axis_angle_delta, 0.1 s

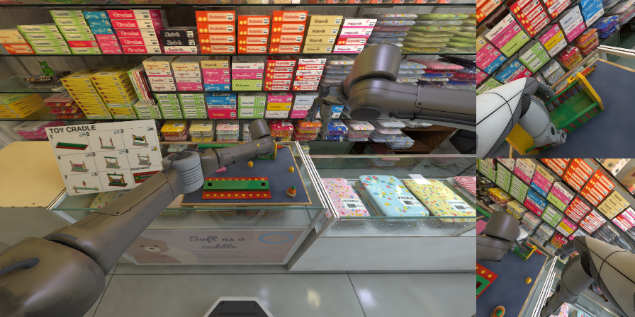R 614 -269 1181, 0 0 -100, 100 0 0, 104, tips 9 -10 133, 26 112 135, 6 113 135, -11 43 71. L 796 -114 918, 0 0 -100, -100 9 0, 51, tips 13 -16 134, 26 -86 135, 7 -80 135, -11 -47 60. Base. Head 0 43. Camera 140 -3 1480, 73 0 -68, 0 -100 0

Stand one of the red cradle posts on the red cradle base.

right position: 0.0 0.0 0.0; rotation: -0.99 0.05 -0.12 0.1; thumb: 0.0 0.0 0.0; middle: 0.0 0.0 0.0; ring: 0.0 0.0 0.0
left position: 0.0 0.0 0.2; gripper: 3.6; thumb: 0.0 -1.6 -0.2; index: -0.1 1.1 -0.1; middle: 0.0 0.2 -0.1; ring: 0.0 0.0 0.0
base: 0.0 0.0 0.0
head: 0.2 0.0
